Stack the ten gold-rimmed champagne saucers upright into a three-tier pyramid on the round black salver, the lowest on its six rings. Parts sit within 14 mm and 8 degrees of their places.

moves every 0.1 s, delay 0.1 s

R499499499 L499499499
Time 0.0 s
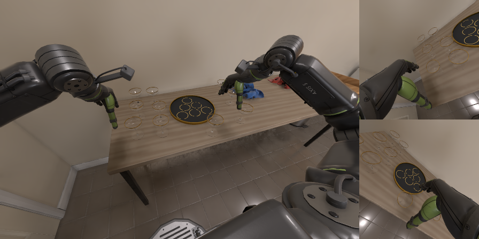C543 R550571356500600500464499593096t515488623i521606624m504606625r487607622l472604602e613560295 L440572329500600499536499407096t515512623i521394624m504394625r487393622l472396602e387543264 E479543

B503499498
B510495494
R500499500 B520489488
B530484482
B539480477
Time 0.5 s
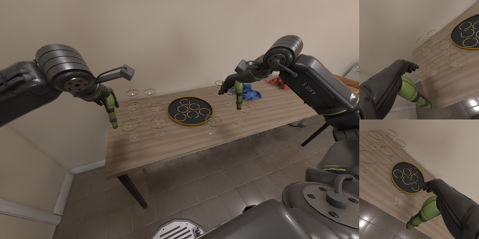C542 R550570357500600501464499593096t515488623i521606624m504606625r487607622l472604602e613560296 L440571330501600500536499407096t515512623i521394624m504394625r487393622l472396602e387543264 E479543

B546476473
L500500501 B551473471
R500499499 B555471468
B555471467
B555470466
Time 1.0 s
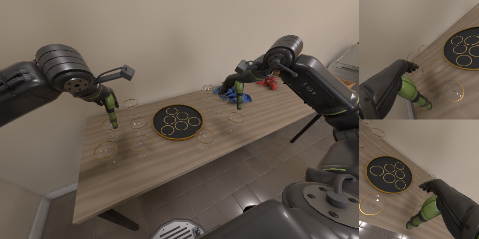C543 R550571356500600500464500593096t515488623i521606624m504606625r487607622l472604602e612560293 L440572329501600499536499407096t515512623i521394624m504394625r487393622l472396602e387543259 E479543

B553472468
B550474471
B544477474
B536481479
B527486484
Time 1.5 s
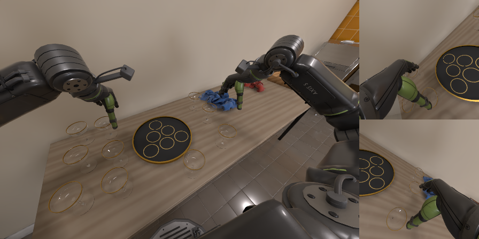C543 R550571356500600500464500593096t515488623i521606624m504606625r487607622l472604602e613560292 L440572329500600499536499407096t515512623i521394624m504394625r487393622l472396602e387543260 E479543

B518491489
B508496495
hold
hold
hold
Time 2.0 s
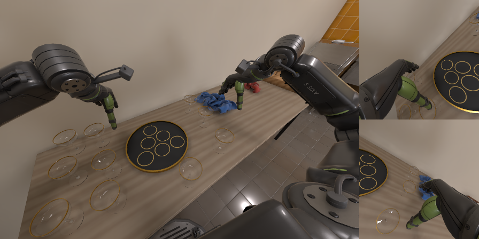C543 R550571355500600500464499593096t515488623i521606624m504606625r487607622l472604602e613560294 L440571328500600499536499407096t515512623i521394624m504394625r487393622l472396602e387543264 E479543

hold
hold
hold
hold
hold
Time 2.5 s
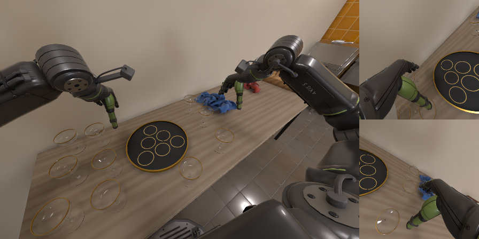C543 R550571356500600500464500593096t515488623i521606624m504606625r487607622l472604602e613560295 L440572329500600499536499407096t515512623i521394624m504394625r487393622l472396602e387543264 E479543

hold
E501500
E514501
E540504
E567507
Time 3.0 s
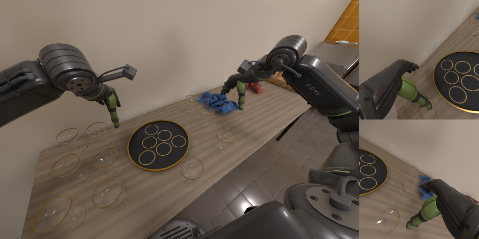C543 R554571355500600500467500594096t515488623i521606624m504606625r487607622l472604602e615560291 L443572331500600499534499406096t515512623i521394624m504394625r487393622l472396602e388543268 E481543

E579509
E568508
hold
hold
hold
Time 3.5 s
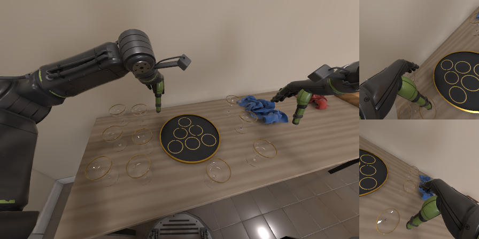C545 R592570330500600500500500600096t515488623i521606624m504606625r487607622l472604602e630559250 L480571344500600499501499400096t515512623i521394624m504394625r487393622l472396602e407542301 E500545

hold
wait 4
Li501500500r500505501
Lm501500500r500528499l501515506
Li502500500m502500500r501560477l505546502
Lr502558452l507563477
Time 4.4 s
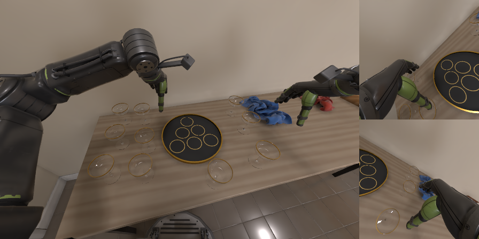C545 R594570329500600500501500600096t515488623i521606624m504606625r487607622l472604602e630559249 L481571344500600499500499400096t515512623i522395624m504394625r487403623l472399604e408542302 E500545

Lr505533448l506546454
Lr503507469l504517460
Lr500500489l501501481
Lr500500497l500499494
L501500497t500499500m500501500l500500496
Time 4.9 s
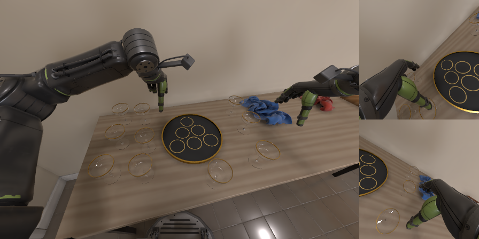C545 R594570329500600500501500600096t515488623i521606624m504606625r487607622l472604602e630559249 L481571344500600499500499400096t515512623i523394624m506394625r491460568l479461564e408542302 E500545

R500499498 L505503493l501500498
R501499496 L511507487500502500500l500500499
R501498494 L519511479500506500500
R501498493 L526514473500510500500
R502498492 L531517469500513500500
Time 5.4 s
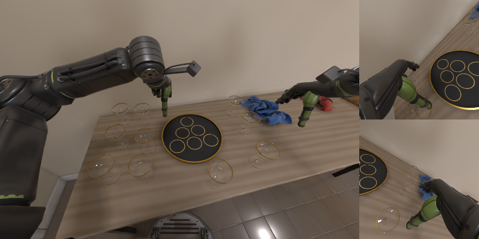C545 R594570328500600500501500600096t515488623i521606624m504606625r487607622l472604602e630558247 L486574339500600499496499400096t515511623i523394624m506395625r490460566l478461560e411543304 E500545

R504498492 L533519467500514500500
R504497490 L534520465500516500500
R504497489 L533519465500517500500e522507507
R505498488e501487479 L533518465500517499500
R506498486 L534519465500517499500
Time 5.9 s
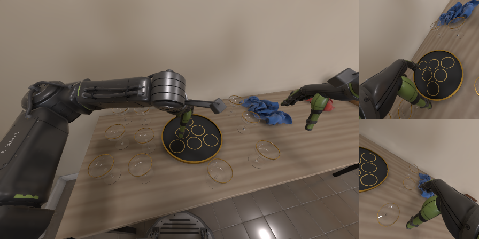C545 R596569323500600501501499600096t515488623i521606624m504606625r487607622l472604602e631554240 L504584321499600499469499405096t515511623i523394624m506395625r490460566l478461560e421548308 E500545

R506497486 L534520465500518500500
R505498487500499500500 L533521465499517500500
R505499489 L533520466500515500500
R505499490 L531519468500514500500
R504499491 L526516473500512499500
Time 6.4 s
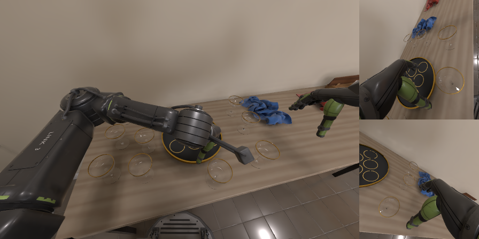C545 R600569317500600501500499600096t515488623i521606624m504606625r487607622l472604602e631546228 L523596303499600499441499420096t515511623i523394624m506395625r490460566l478461560e437554312 E500545

R502499492 L521513478500508499500
R501500493 L513510485500504499500
R501500495 L507506491
R500500497 L503503495500501500500
R500500498 L501502497
